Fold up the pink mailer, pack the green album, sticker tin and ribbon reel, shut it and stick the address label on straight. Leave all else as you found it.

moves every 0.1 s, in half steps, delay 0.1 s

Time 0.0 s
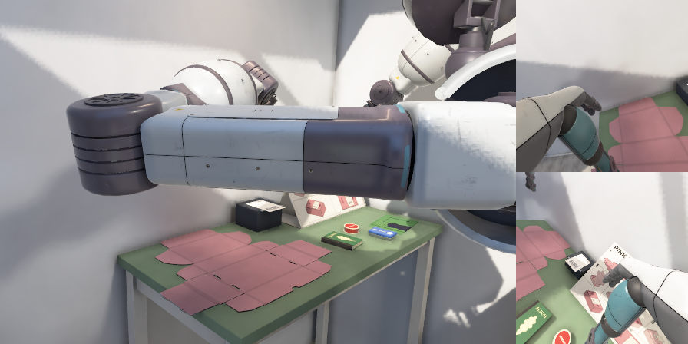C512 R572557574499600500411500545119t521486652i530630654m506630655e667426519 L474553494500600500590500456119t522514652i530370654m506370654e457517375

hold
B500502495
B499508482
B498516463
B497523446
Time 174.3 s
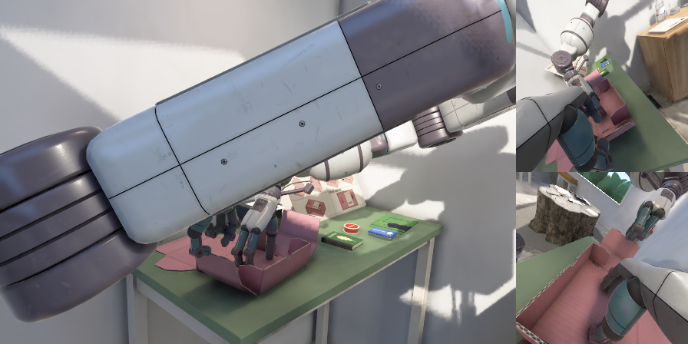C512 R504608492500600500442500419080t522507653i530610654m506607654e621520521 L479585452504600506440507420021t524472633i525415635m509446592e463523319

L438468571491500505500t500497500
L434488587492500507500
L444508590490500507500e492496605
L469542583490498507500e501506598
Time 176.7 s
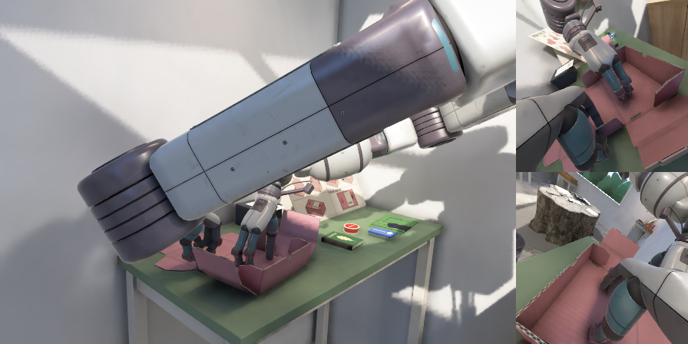C512 R504608492500600500442500419080t522507653i530610654m506607654e621520521 L467607483495600493440491420001t524459633i527431636m509446593e468532360

Lt500495500i500503500
L498504501500500500500t500495500
L506494494504500505500t501497498i501504498
L517486488510500512500t502490494i503512493m500500497
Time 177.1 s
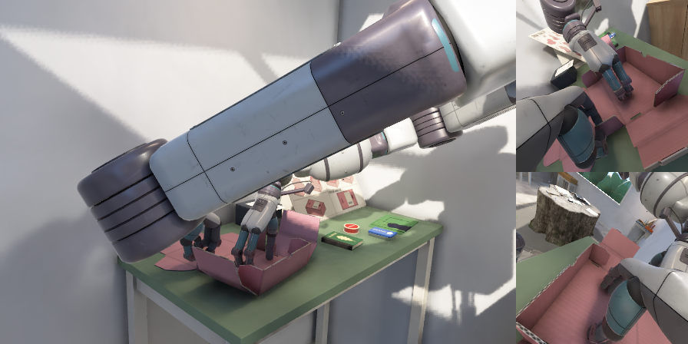C512 R504608492500600500442500419080t522507653i530610654m506607654e621520521 L467607483495600493440491420000t524455634i528434636m509446593e468532360

L524482482511500515500t503482489i504519487m500501496
L527484479510500514500t503480488i504520485m500501496
L528490477510500514500t503479488i505522484m500500496
L530494474510500514500m500500496
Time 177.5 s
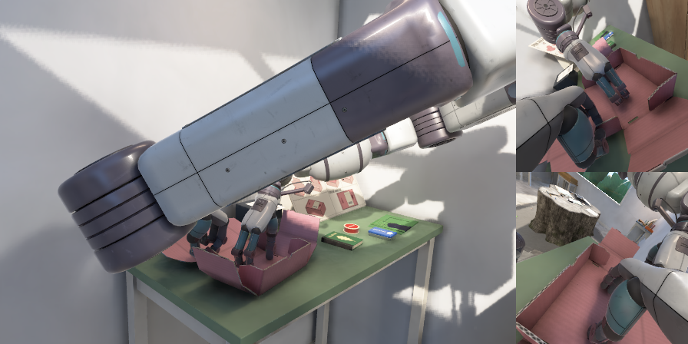C512 R504608492500600500442500419080t522508653i530610654m506607653e621520521 L471603480486599500441492420000t524453633i528435636m509446589e466531351

L531498472508500514500m500500496
L533504471508500514500m500500496e497500455
L534512473508500514500
L532518474508500514500m500500496
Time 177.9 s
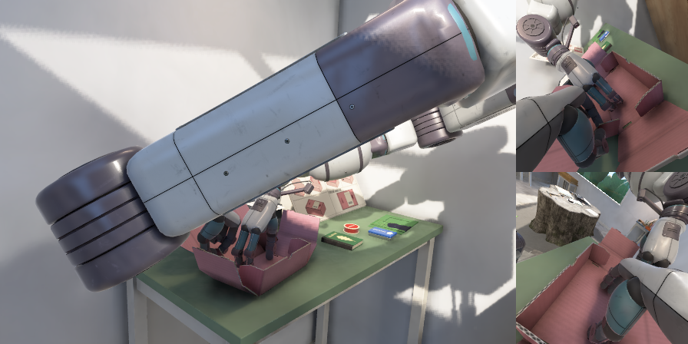C512 R504609492500600500442500419080t522508653i530610654m506607653e621520521 L476601476475597508442492419000t524453633i528435636m509446584e466531342

L537524472509502516500
L543532470508506519500
L549542468505508517500m500498498
L551550470501510516500
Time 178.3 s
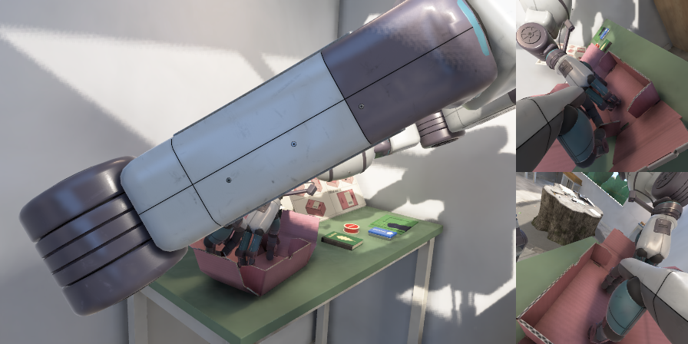C512 R505608492496600502445500417080t521509653i528611654m510607654e623520521 L478601473468593516446496416000t524453633i527434637m509446580e467533334

L547550475496510516500
hold
R494506506498502499500 L494504506498502501500
R494506506497502497500
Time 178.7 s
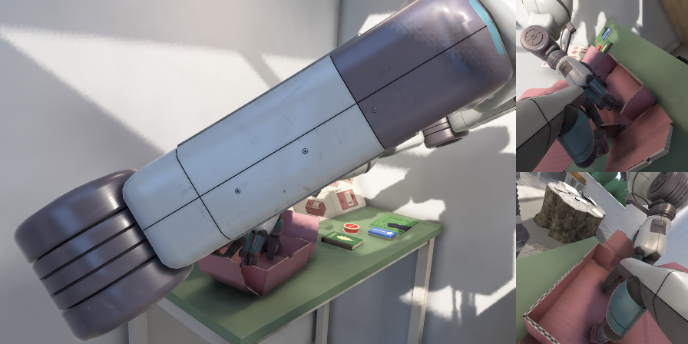C512 R506608491493600505447500415079t520509653i526612653m511605654e625520521 L481602471467592520449500414000t524453633i527434637m509444579e468535330

hold
hold
Ri499499500
hold
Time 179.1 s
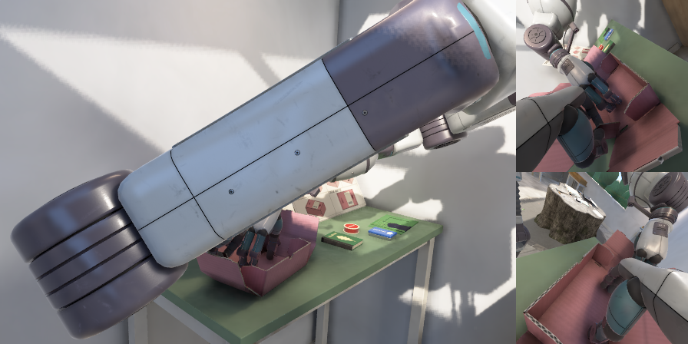C512 R505608492492600504448499415082t521507653i531611654m506610655e626520522 L479601472469593519448501414000t523452632i528434636m509444579e468535330

hold
L506508498499502502500
R500510500
Rt500510500i500492501m499491500
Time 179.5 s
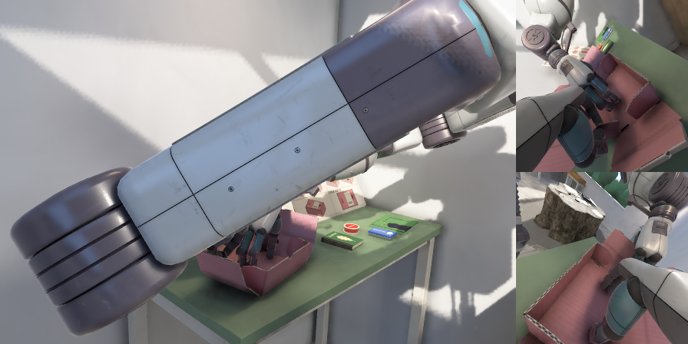C512 R505608492493600504447499415083t521507653i530611654m506610655e625520522 L479601472467592519448499415000t523453632i528435636m509444579e468534330

R501508502498504494500t501524499i500483500m499487499
R501508504498506492500t502537495i499475498m500484497
R501510504499506490500t503536492i500473496m500485497
R503510503500504492500t502528491i500477495m500485497
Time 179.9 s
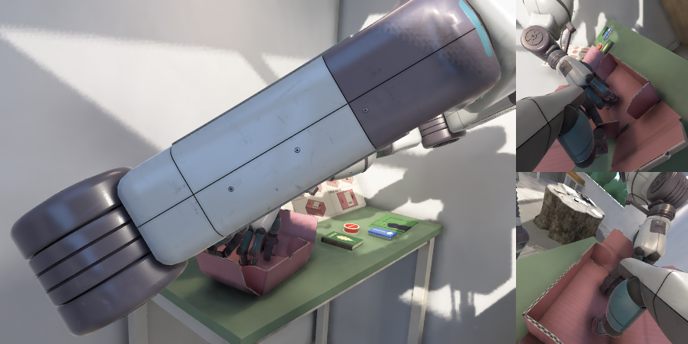C512 R505608492495600503446500416045t522530652i530595654m506596653e625520522 L479601472467592519448500415000t523453632i528435636m509444579e468534330

R503506503498504492500t498480504i500508502m499502503
R503506503
R502506501498502494500i500514503
Ri500506501
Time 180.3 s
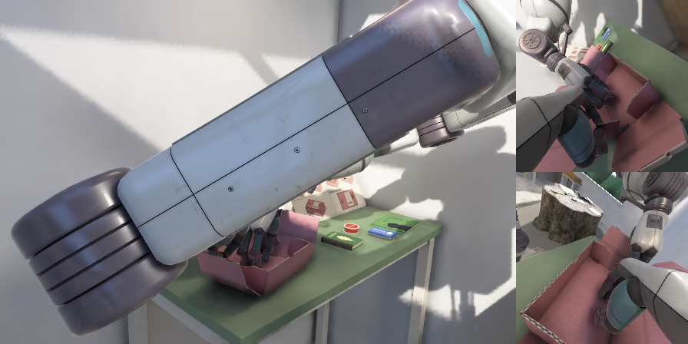C512 R505608493499600502444501417038t522531652i530588654m506591654e623519522 L479601472467592519448499415000t523453633i528435636m509444579e468534330

R501508498i500504500
R500500500500500500500i501504500m501501499 L500500500500500500500
hold
Ri500501501
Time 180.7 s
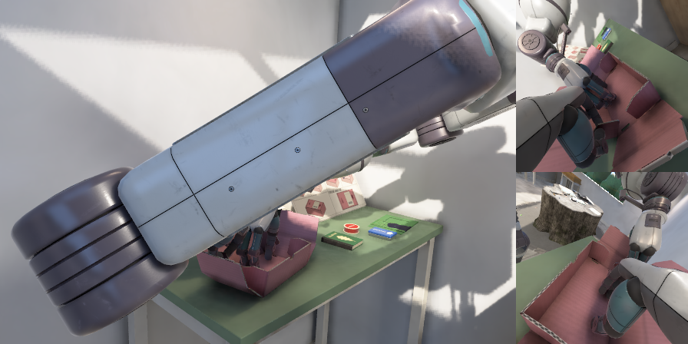C512 R506608494501600502444502417050t521523653i530594654m506593655e623519522 L479601472467592519448499415000t523453633i528435636m509444579e468534330

Ri500498500
hold
hold
R503506497 L502506499499500498500
R507508496499498498500 L504510499501498496500
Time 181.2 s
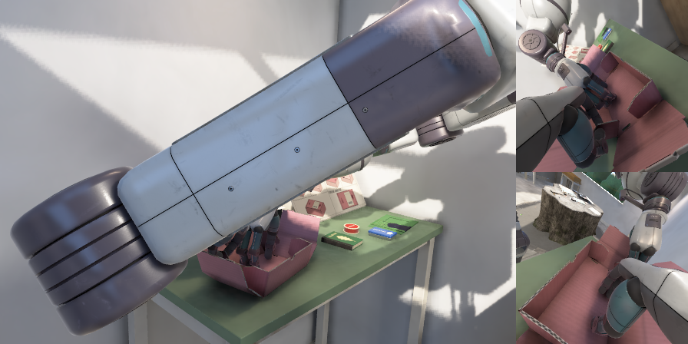C512 R505608494501600502444502417051t521522653i530593654m506594654e623519522 L479601472467592520448499415000t523453633i528435636m509444579e468534330

R507514496 L504510499501498496500
R503520497
R502526499m499500501
R504532501i500501501
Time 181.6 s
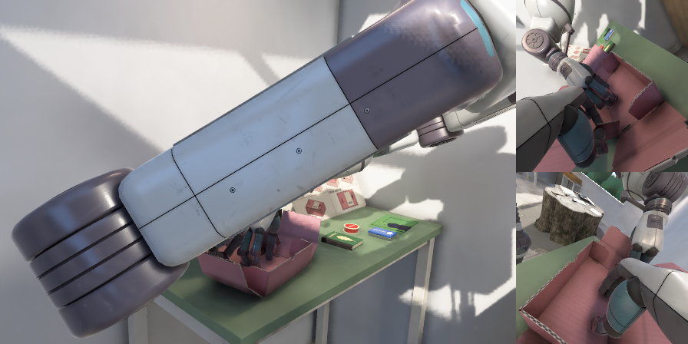C512 R506608493501600501444502417050t521522653i530592654m506594654e623519521 L480601472469593520449501414000t523453633i528435636m509444579e468534330

R505534503i500502501 L505508496
Ri500503501 L510510493501500502500t505480488i505521485
Ri500504501 L516514491501500504500
L518518490501500504500
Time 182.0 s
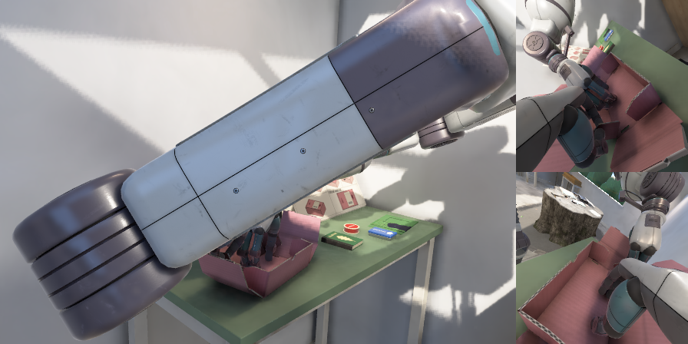C512 R506608493500600500444500417049t521522653i530591654m506593654e622520521 L481601471469593520449502414000t523453632i528435636m509444579e468535329

Ri500505502 L519520488501500504500
Rt501501500m500501501 L519524488502500506500
Ri500506502 L516526491502502506500
Ri500507502 L510526493501500504500
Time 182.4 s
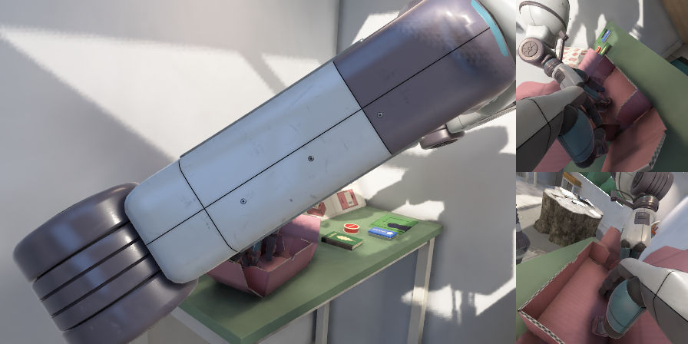C512 R506608493500600500444500417049t521522653i530590654m506593654e623521521 L485603469466591522449502414000t524453632i528435636m509444579e470537326

L507524496501500504500
Rt501502500i500508501 L505522496
Rm500502500 L502520499
Rt502502500i500509501
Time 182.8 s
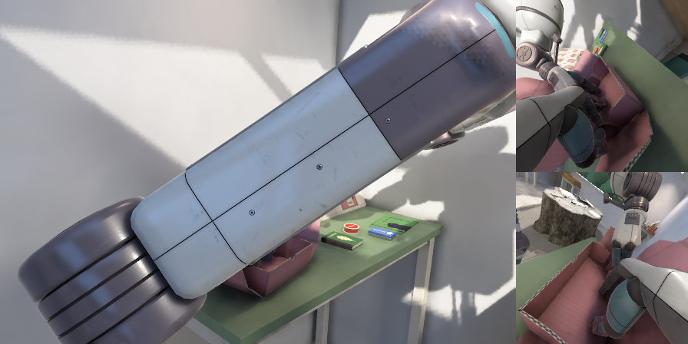C512 R506608493500600500444500417049t521522653i529591655m506593655e623521521 L487606467463590524449502414000t524453632i528435636m509444579e472540324

Ri501509501
hold
Ri501509502
R502524501t502498501i501512502m500503501
R507492504501500498500t502494500i501517501m500508500
R513454502t502491500i501520500m501510500e520468517
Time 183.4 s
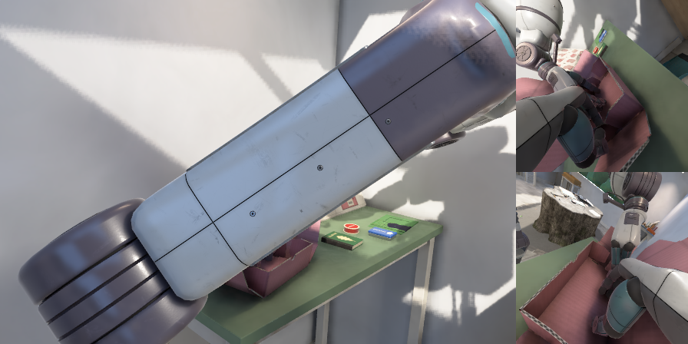C512 R506608493499600500444500417050t521523653i530592654m506595655e623521521 L488606467463590524449502414000t524453632i528435636m509444579e472540324

R518418499500502500500t500494500m500505500e530450524
R526398490t499497500i499497500m500501500e537444524
R548416471i499491500m500498500e548456521
R561436454e556464519
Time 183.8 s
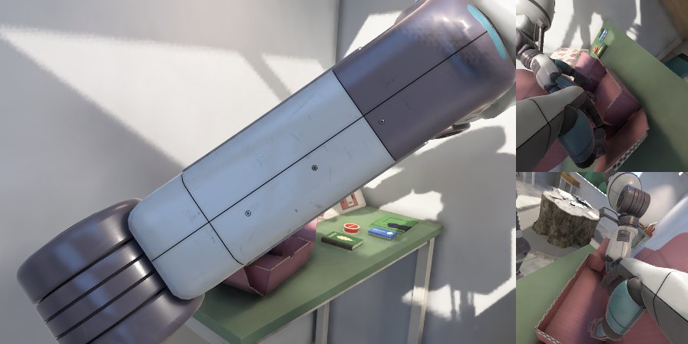C512 R510595492499600501443500418071t523515653i530610655m506603655e630513525 L487606468464590524449502414000t524453632i528435636m509444579e472540324

R575466444i500496500m500499500e564478512
R583492437e569490506
R587514434t499501500i500499500e567500500
R576530439e554508498
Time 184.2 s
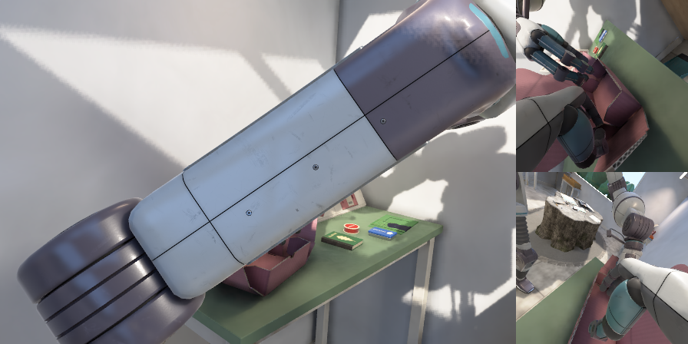C512 R524585482499600501443501418066t522514653i530601655m506601655e643507528 L487606468464590524449502414000t524453632i528435636m509444579e472540324

R547556454e527524492
R517574474e501534489
R492568494
R478546509
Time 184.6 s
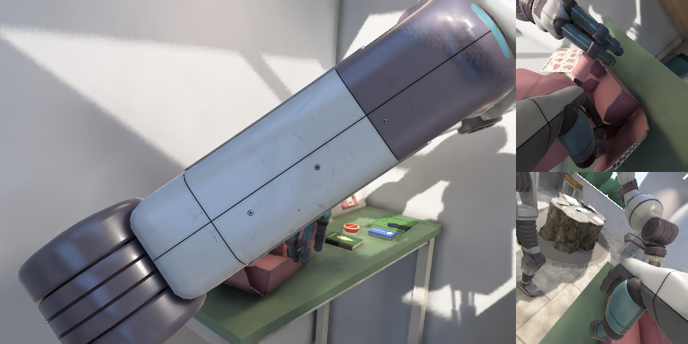C512 R535594472500600501443500418065t521515653i530601655m506601655e649511527 L487606468464590524449502414000t524453632i528435636m509444579e472540324

R473524514
R484506515
R514480512
R541456517
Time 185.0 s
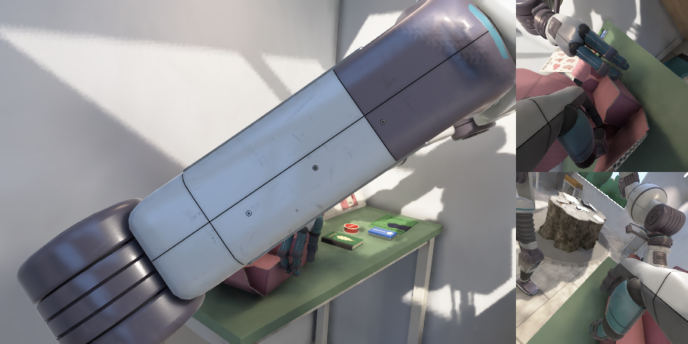C512 R530600474500600500443500418065t521515653i530601655m506601655e645514526 L487606468464590524449502414000t524453632i528435636m509444579e472540324

R548434534
R536424558e550450512
R518428580
R502442596
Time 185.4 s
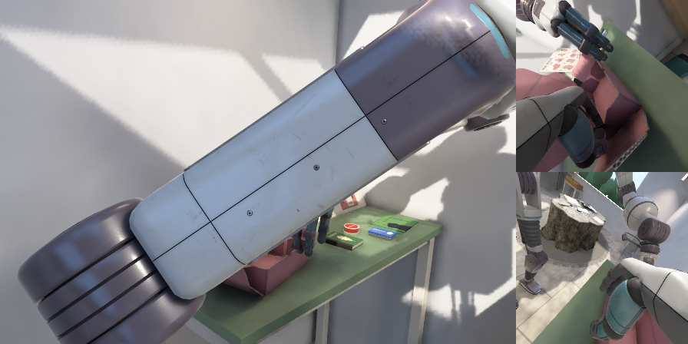C512 R538588481499600501443500418065t521515653i530601655m506601655e656506528 L487606468464590524449502414000t524453632i528435636m509444579e472540324

R492458603
R488466610498500499500
R491480614497500503500e501488502
R498496616494500508500e506498500
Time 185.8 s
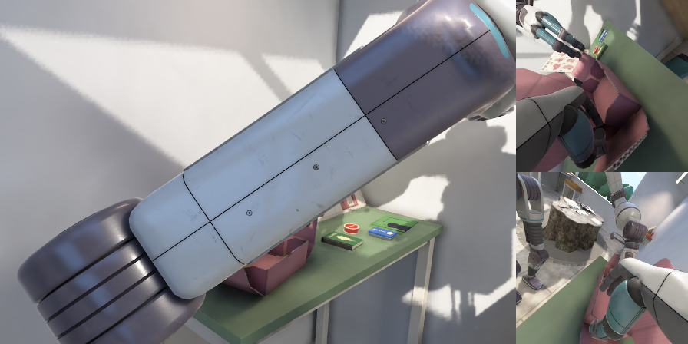C512 R538577501499600500443499418065t521515653i530601655m506601655e659501529 L487606468464590524449502414000t524453632i528435636m509444579e472540324

R506512615494500514500e513510496
R512528614491498519500e515524493
R514534615490498522500e510530491
R513538605488500522500e499536490
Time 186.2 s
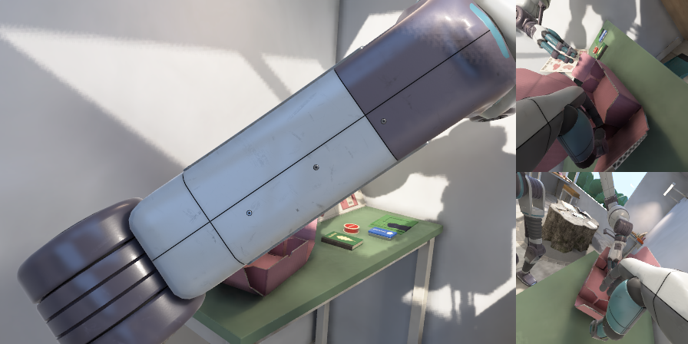C512 R538578524489599494445490417065t521515653i530601655m506601655e661503528 L487606468464590524449502414000t524453632i528435636m509444579e472540324

R509546577482498522500
R505556544474496525500
R501562518470496524500
R497560503469496522500
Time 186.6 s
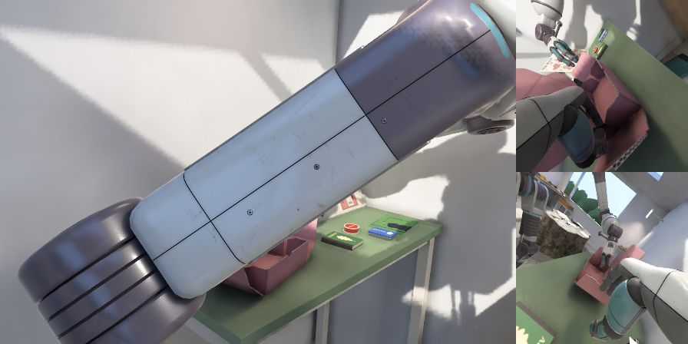C512 R540586540473594481450469419065t521515653i530601655m506601655e658512526 L487606468464590524449502414000t524453632i528435636m509444579e472540324

R490550488468496520500
R482540474472496517500
R474526462476496516500
R467516454481498512500e470552471
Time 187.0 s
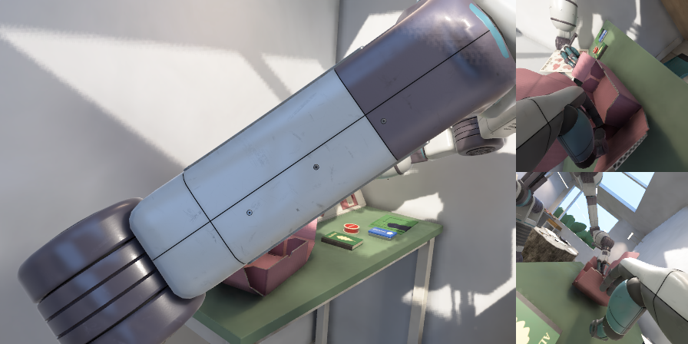C512 R538595538460583460458445428065t521515653i530601655m506601655e650526521 L487606468464590524449502414000t524453632i528435636m509444579e472540324

R466512452481498512500e476556468
R466506452483498512500e475556466
R470500455486498508500e482548470
R468490457489498505500e490536474
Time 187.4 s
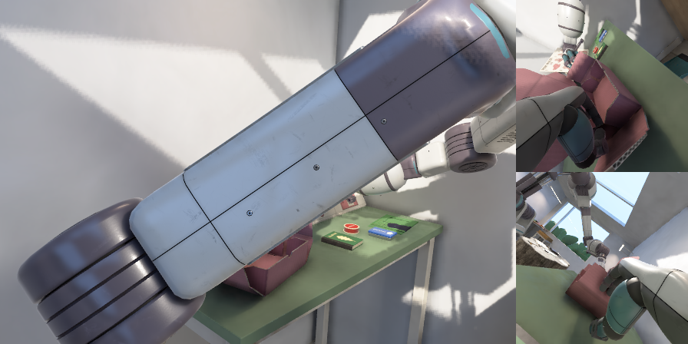C512 R532597528454572449466432435065t521515653i530600655m506601655e644536515 L487606468464590524449502414000t524453632i528435636m509444579e472540324

R470492457491498505500
R470494457493500504500
R471496459497500503500
R473500460i500502500
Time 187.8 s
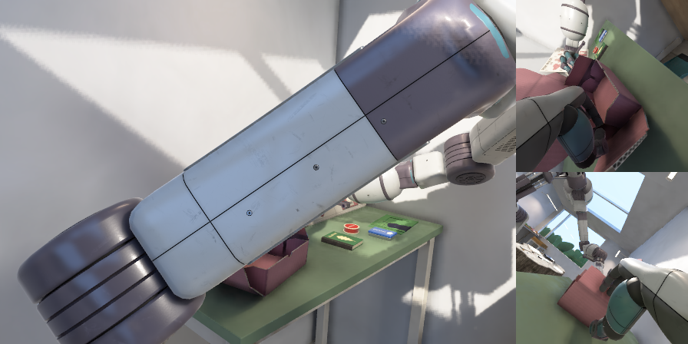C512 R525595519452567444469427439065t521515653i530600655m506601655e642542510 L487606468464590524449502414000t524453632i528435636m509444579e472540324

R473506460
R474512462
R474514462498500501500e489512491
R476516468e489510491
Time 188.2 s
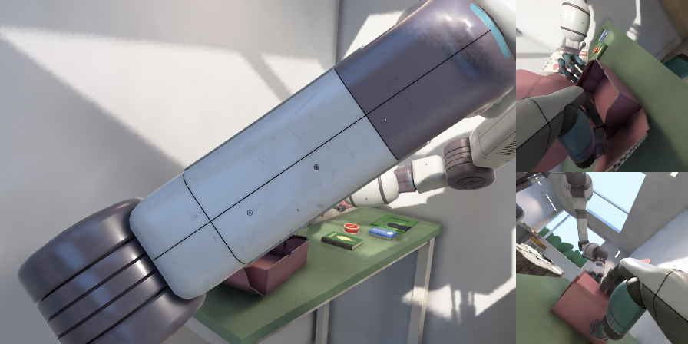C512 R520595511451567443469426440066t521515653i530602655m506601655e641545508 L487606468464590524449502414000t524453632i528435636m509444579e472540324

R486512481499500502500e492506494
Ri500499500e497504497
Rm500499500
Rt501506500i500496500m500498500
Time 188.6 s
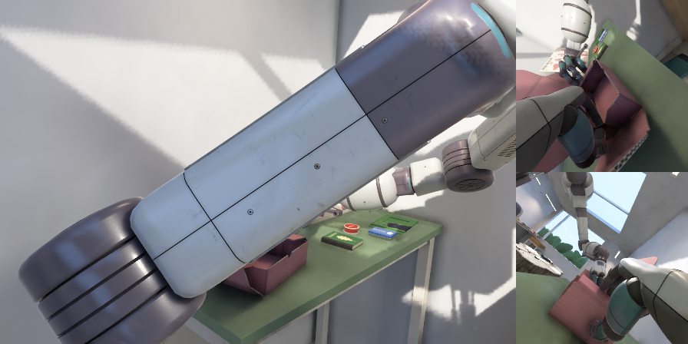C512 R518597508451566443470426440068t521513653i530603655m506601655e640546507 L487606468464590524449502414000t524453632i528435636m509444579e472540324

Rt501507500
hold
R494504495
hold
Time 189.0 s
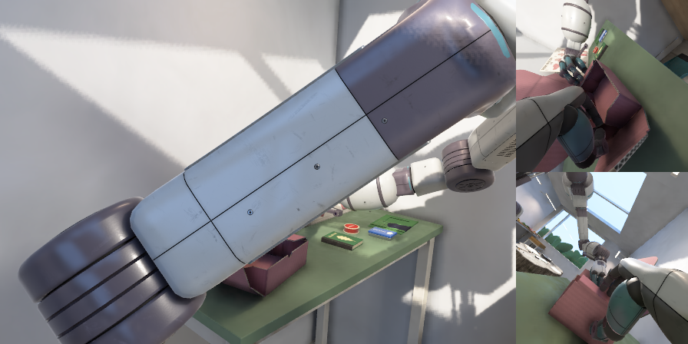C512 R518597508451566443470426440066t520514653i530601655m506600655e640546507 L487606468464590524449502414000t524453632i528435636m509444579e472540324

R487504498506498494500 L499510498
R477506501519494486500 L499508498
R475506499528494483500
R484508496528498483500i500498500
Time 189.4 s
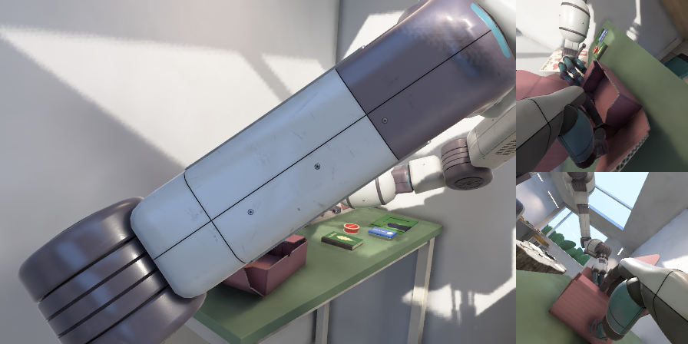C512 R516597508455571446467431435063t522516653i530600655m506599655e639544509 L487606467464590523449502414000t524453632i528435636m509444579e472540324

R494510494526502484500 L500508500
R496512495527504486500
R497510497525504486500t499505500i500496500m500497500e515470521
R499510498523504487500
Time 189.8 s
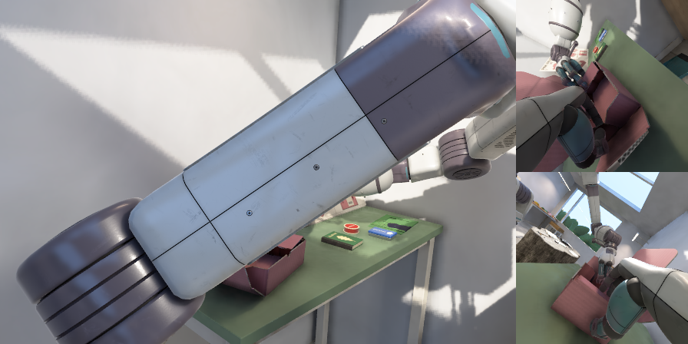C512 R514599507464585462460449424060t522519653i530599655m506599655e640538513 L487606467464590523449502414000t524453632i528435636m509444579e472540323

R500508500521504487500t500504500i500496500m500496500
R500510500521504487500t500504500i500496500m500497500
R499508502521502487500t501504500i500496500m500497500
R499508502519502488500t500504499i500496499m500497499
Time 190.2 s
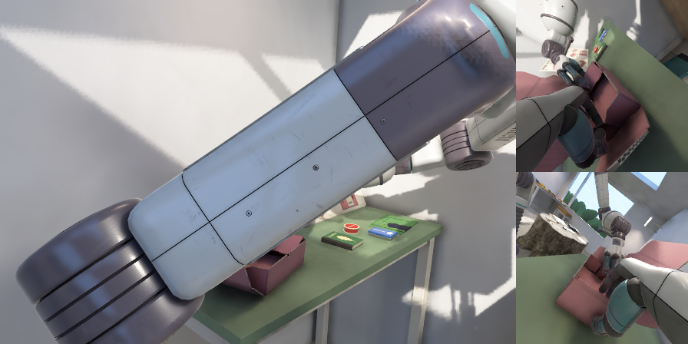C512 R515601508472593477454466418051t521523653i530595655m506595655e642533517 L487606467464590523449502414000t524453632i528435636m509444579e472540324

R501508502519502488500t500504499i500496499m500496499
R501508502519504488500t500504500
R501506502521504487500i500497500
R501506502523504487500t500502500m500498500e491466517
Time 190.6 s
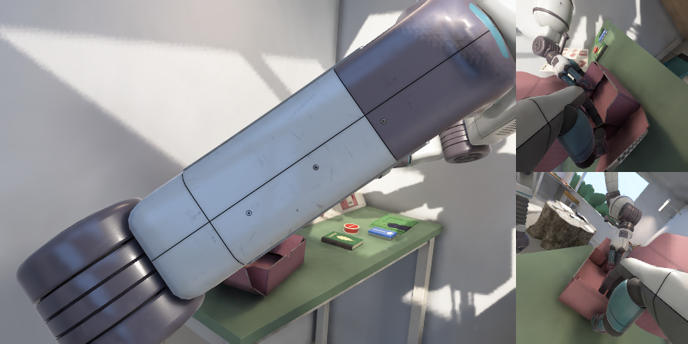C512 R515603508480598490450481415043t522528652i530591654m506591654e641529519 L487606467464590524449502414000t524453632i528435636m509444579e472540324

R500506500528504483500t500502499i500497500m500498500
R500508500532504480500i500497500m500497500
R498506499524502484500t500502500i500497500
hold
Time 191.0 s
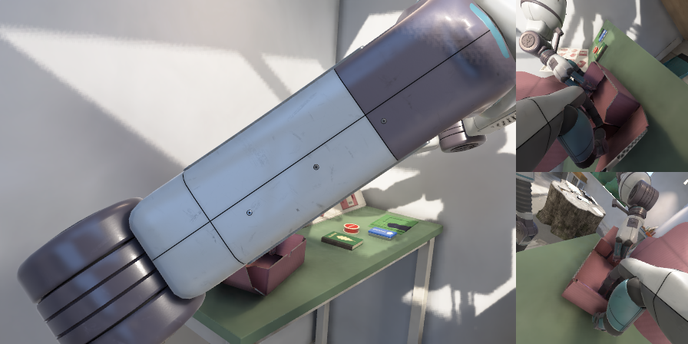C512 R515604509492599509446503416037t522531652i530589654m506588654e638522522 L487606467464590524449502414000t524453632i528435636m509444579e472540324

Ri500498500m500499500
Rt500502500i500498500m500498500
L501500502500500500500
Rt500502500i500497500m500498500
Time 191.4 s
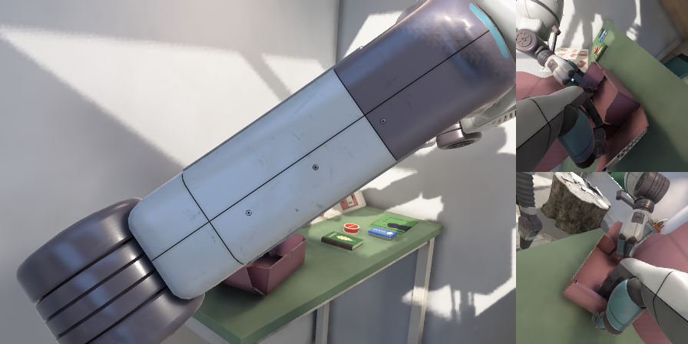C512 R515604509495599514447509416035t522532652i530587654m506587654e637520523 L487606467464590524449502414000t524453632i528435636m509444579e472540324

Rt500502500m500498500
Rt500503500i500498500m500498500
Rt500504500i500497500m500498500
R500504500t500505499i500496499m500497500 L498504499
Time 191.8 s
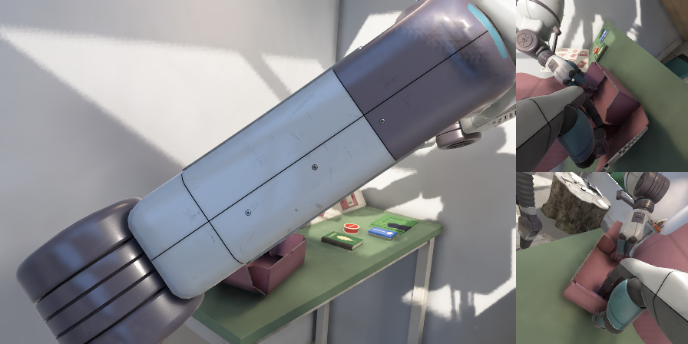C512 R515604510495599514447509416032t522533653i530586654m506585654e637520523 L487606468464590524449502414000t524453632i528435636m509444579e472540324

R503508503497500503500t500507498i500495499m500496499 L497506497499500502500
R504514505493500504500t500508498i500494499m500496499
R506520506491500505500m500496499
R504522505493498504500t501507499i500494499m500496499
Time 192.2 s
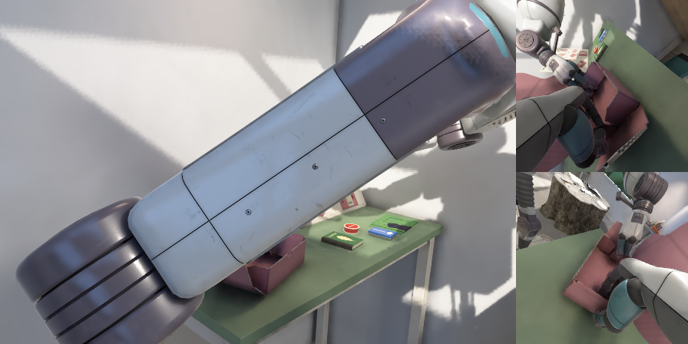C512 R516605510493599512446507416026t522536652i530583654m506583654e638521522 L487606467463590524449502414000t524453632i528435636m509444579e472539324

R504522505493498504500t501508499i500495499
R503518503492498502500t501508498i500495499m500497500 L498506499
R502514501496500501500t501509498i500494499m500496500
Rt501510498i500494499
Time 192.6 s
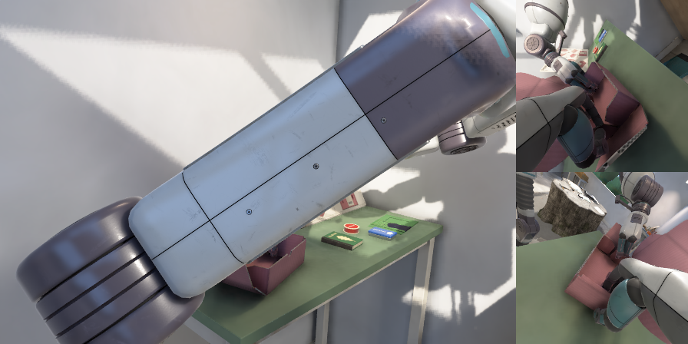C512 R516607511490599507447500415020t522539652i530580653m506580653e639524521 L487606467463590524449502414000t524453632i528435636m509444579e472539324

Rt502511498i500494499m500496499
Rt502512497i500493499m500496499
Rt502513496i500492498m500495499
Rt502515496i500492498m500494499
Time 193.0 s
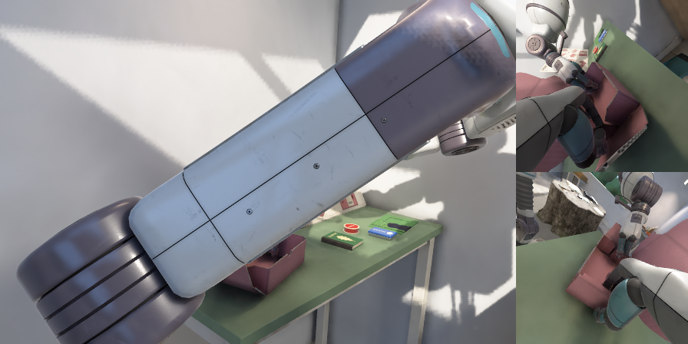C512 R516608511489599507447500415016t521541652i530577654m506578653e639524521 L487606467463590524449502414000t524453632i528435636m509444579e472539324

Rt502516495i500492497
Rt502516495i499491497m500495498
Rt503517495m500494498
Rt503518495i500491498
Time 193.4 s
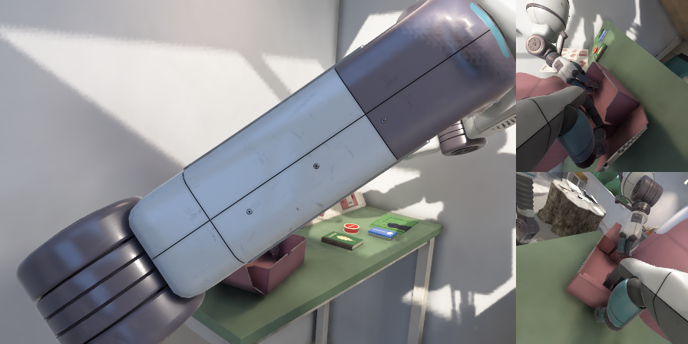C512 R516608511489599507447500415014t521542651i530575653m506576654e639524521 L487606467463590524449502414000t524453632i528435636m509444579e472539324

Rt503518494i500490497
Rt503519493i500489496m501493497
Rt503520493i500488496m501492497
hold
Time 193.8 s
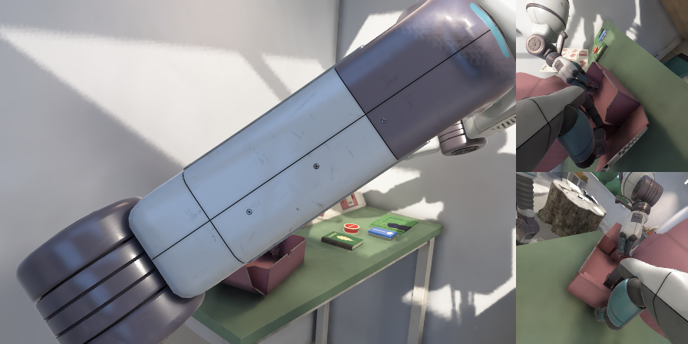C512 R516608511490599507447500415011t521544651i530575653m506576654e639524521 L487606467463590524449502414000t524453632i528435636m509444579e472539324

Rt503521493i500487496m500492497
hold
Rt504523492i499487495
hold
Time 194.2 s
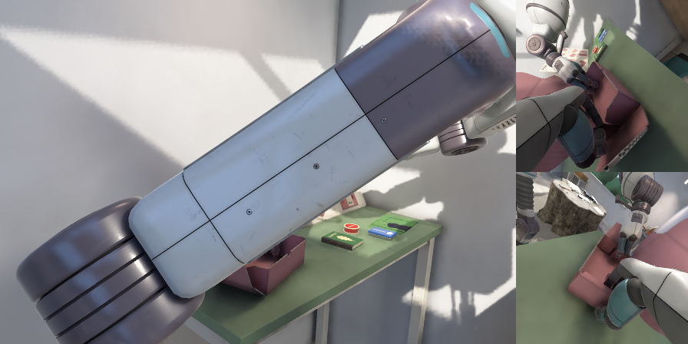C512 R516608511490599507447500415010t522544651i530574653m506575654e639524521 L487606467463590524449502414000t524453632i528435636m509444579e472539323

Rt504524491i499486494m500491496
hold
Rt504525490i500485494 Lt503480489
R500504494500504500500 L497506503498504501500t501490495i502510494
